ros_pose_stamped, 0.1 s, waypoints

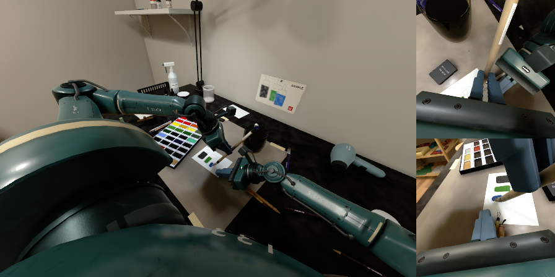R 342 258 16, -27 80 -54, 95 32 0, 0. L 394 267 100, 40 -37 -84, -68 -73 0, 10. Base. Head 46 41. Camera 88 60 475, 52 54 -66, 72 -70 0
right_pose: {position: {x: 0.3421, y: 0.2584, z: 0.0160}, orientation: {x: -0.511, y: -0.713, z: -0.281, w: 0.391}}
right_gripper: {position: 0.0000}
left_pose: {position: {x: 0.3945, y: 0.2668, z: 0.0998}, orientation: {x: 0.892, y: -0.352, z: 0.264, w: 0.105}}
left_gripper: {position: 0.0096}
base: {forward: 0.0000, left: 0.0000, turn_left: 0.000}
head: {pan: 0.800, tilt: 0.722}

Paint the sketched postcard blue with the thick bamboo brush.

right_pose: {position: {x: 0.3421, y: 0.2577, z: 0.0134}, orientation: {x: -0.514, y: -0.713, z: -0.279, w: 0.386}}
left_pose: {position: {x: 0.4146, y: 0.2690, z: 0.0999}, orientation: {x: 0.892, y: -0.351, z: 0.265, w: 0.106}}
left_gripper: {position: 0.0000}
base: {forward: 0.0002, left: -0.0002, turn_left: 0.000}
head: {pan: 0.791, tilt: 0.722}
